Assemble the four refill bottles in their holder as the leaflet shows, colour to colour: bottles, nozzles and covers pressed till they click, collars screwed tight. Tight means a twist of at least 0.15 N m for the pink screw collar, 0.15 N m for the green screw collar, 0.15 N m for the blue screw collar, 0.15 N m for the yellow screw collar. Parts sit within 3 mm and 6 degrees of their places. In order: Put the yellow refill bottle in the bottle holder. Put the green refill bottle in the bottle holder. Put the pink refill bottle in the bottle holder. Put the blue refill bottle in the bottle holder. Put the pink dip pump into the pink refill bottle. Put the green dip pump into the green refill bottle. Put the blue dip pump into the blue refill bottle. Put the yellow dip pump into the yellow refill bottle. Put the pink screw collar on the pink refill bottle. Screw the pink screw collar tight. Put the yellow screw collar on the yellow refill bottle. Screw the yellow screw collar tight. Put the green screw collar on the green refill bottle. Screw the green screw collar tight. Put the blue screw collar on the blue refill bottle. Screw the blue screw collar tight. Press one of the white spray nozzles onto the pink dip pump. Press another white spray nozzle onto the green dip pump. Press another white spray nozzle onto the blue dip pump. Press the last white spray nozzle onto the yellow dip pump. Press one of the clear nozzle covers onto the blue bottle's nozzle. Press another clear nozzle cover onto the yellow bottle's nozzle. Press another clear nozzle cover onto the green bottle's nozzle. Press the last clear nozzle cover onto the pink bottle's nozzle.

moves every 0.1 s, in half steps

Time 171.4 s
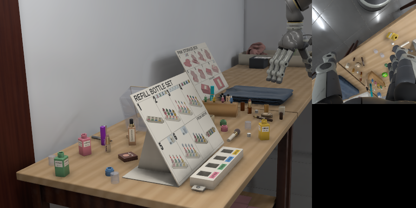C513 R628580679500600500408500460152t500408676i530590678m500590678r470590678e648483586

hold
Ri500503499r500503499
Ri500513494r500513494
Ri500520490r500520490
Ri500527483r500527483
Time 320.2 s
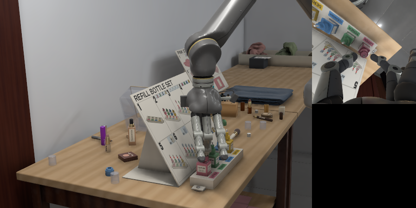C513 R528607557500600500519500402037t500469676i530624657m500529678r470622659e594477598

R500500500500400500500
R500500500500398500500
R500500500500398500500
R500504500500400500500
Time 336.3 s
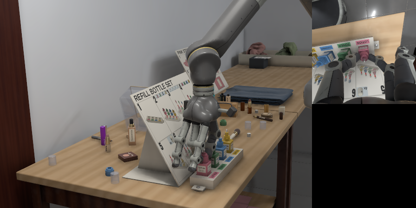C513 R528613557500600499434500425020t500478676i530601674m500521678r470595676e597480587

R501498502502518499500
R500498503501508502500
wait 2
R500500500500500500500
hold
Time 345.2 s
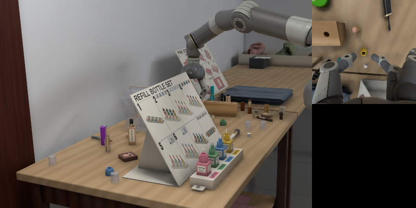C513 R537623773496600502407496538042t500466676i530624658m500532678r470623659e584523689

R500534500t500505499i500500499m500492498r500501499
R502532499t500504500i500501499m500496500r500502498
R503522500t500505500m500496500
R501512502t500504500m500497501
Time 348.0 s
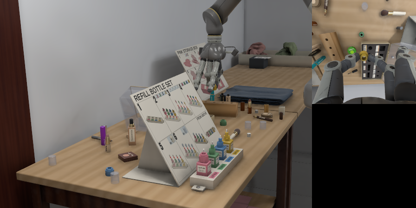C513 R554592705497600497453496412020t500477675i530603674m500520678r470608670e610465651

R508490396499456498500
R508492396499458498500
R508494396499458498500
R503496397499460498500
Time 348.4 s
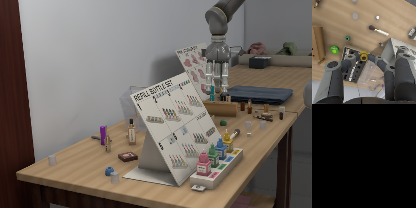C513 R556590681499600496485496401020t500477675i530603674m500520678r470608670e619458642

R500496396499460498500
R500498396499460498500
R499500395499462498500
R498502396499462498500
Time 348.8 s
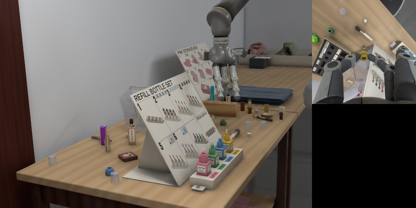C513 R556590658501600496516496401020t500477675i530603674m500520678r470608670e624455636

R496504397500462500500
R495506396498464501500
R495506396497464500500
R495510396499464498500e493502472
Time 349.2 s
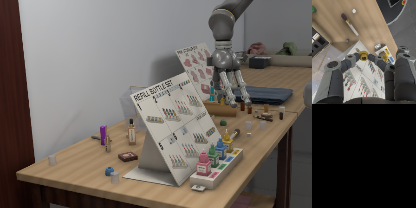C513 R555591635502600497543496410020t500477675i530603674m500520678r470608670e626455631

R493512397500464500500e487504472
R492516395498462501500
R490520400498464501500
R492528411499466498500
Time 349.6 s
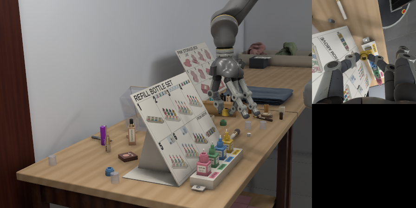C513 R553596612503600498567496426020t500477675i530603674m500520678r470608670e621456625

R493532425499466498500
R493530454498474501500
R498524478498484501500
R499512493498492501500
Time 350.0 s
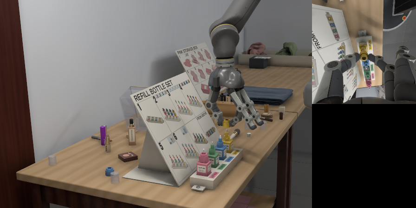C513 R552602603503600498579496438020t500477675i530603674m500520678r470608670e614459622

hold
hold
hold
hold
R501502502t500522491m500466484
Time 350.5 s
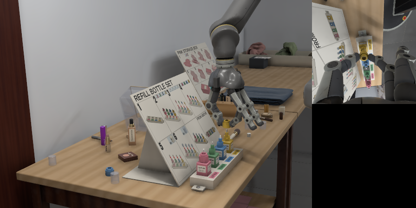C513 R552602603503600498579496439020t500477675i530603674m500520678r470608670e614459622

R501506502t500523490m500465482
R501512502
R500518500
R500520500
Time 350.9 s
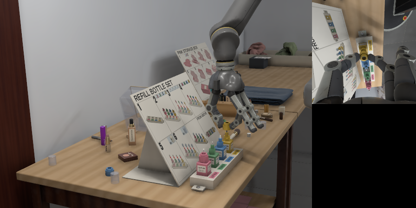C513 R552604603503600498579496439020t500477675i530603674m500520677r470608670e612460622

R501522502
R501520502
R500514500
R500508500498506501500
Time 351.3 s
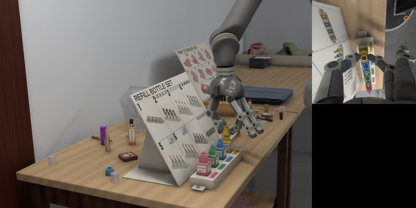C513 R552608603503600498579496439020t500477675i530603674m500520677r470608670e609462622

R500506500500516500500
R501504502500526500500
R500504500500534500500
R500502500500540500500
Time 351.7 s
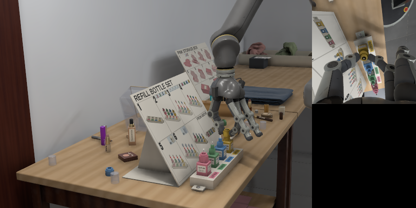C513 R552610603503600497566496425020t500477675i530603674m500520677r470608670e609462621

R502502499500542500500e504498483
R500502500500546500500
R499502498500552500500
R498502501500554500500
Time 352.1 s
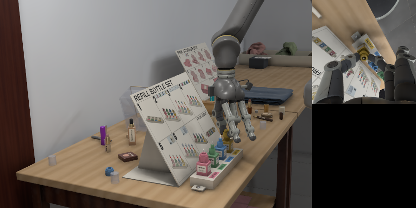C513 R552610603501600496534496406020t500477675i530603674m500520677r470608670e609462618

R500502503500554500500
R501504502500552500500
R501502502500552500500
R501500502500552500500
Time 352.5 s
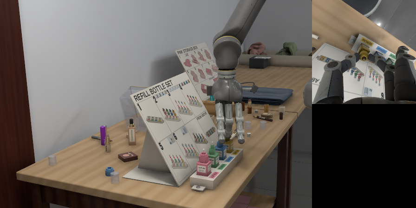C513 R552611603500600496493496400020t500477675i530603674m500520677r470608670e610462615

R501500502500552500500
R501500502500550500500
R500500500500542500500e506500479
R500496500504524499500
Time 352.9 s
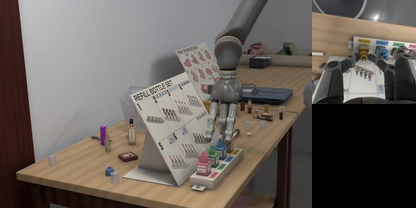C513 R552611603498600496457495410020t500477675i530603674m500520677r470608670e611462612

R500492500507508496500
R500492500
hold
R500494500502500499500
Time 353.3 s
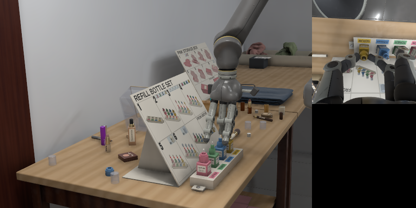C513 R552610603499600499453499412020t500477675i530603674m500520677r470608670e612462609

R500494500
hold
Rt500517494i500504497m500473488
Rt500506498i500502499m500490497
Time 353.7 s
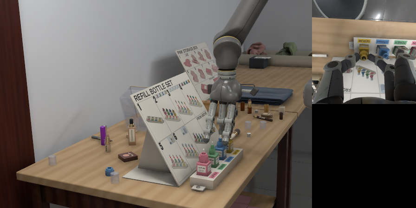C513 R552610603500600500453500412021t500476675i530602674m500520678r470608670e611462609

Rt500499500i500501500m500501500
R501496502t500498500m500502500
Rt500497499m500503499
Rt500496499i500499500m500503499
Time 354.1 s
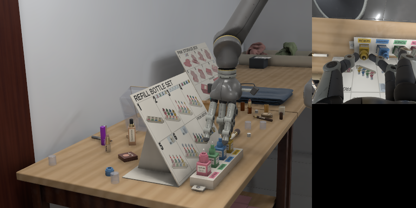C513 R552610603500600500453500412027t500474675i530603674m500524678r470608670e612462609

Rt500494500i500511493m500506500r500508494
Rt500496501i500514491r500509493
Rt500497501i500517488r500509493
Ri500512491r500510492
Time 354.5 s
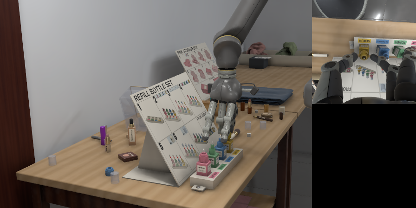C513 R552610603500600500453500412036t500469676i530618663m500529678r470617664e612462609

Ri500506495r500508493
Ri500505495r500506495
Rr500503497
hold
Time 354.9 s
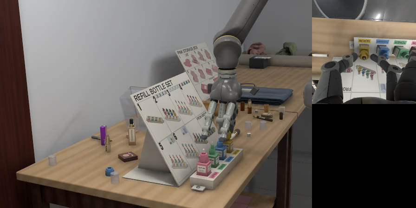C513 R552610603500600500453500412037t500469676i530623658m500529678r470624658e612462609

hold
R503460500
R503426500500504500500
R503444500500524500500
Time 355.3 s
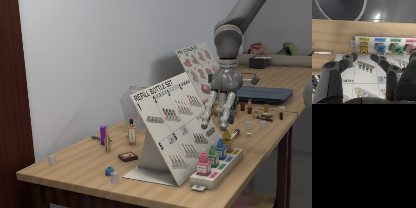C513 R553600603499600500450499414037t500469676i530624657m500529678r470624657e618459611

R500482500500548500500
R496500498500576500500
R500500500500598500500
R503500500500606500500
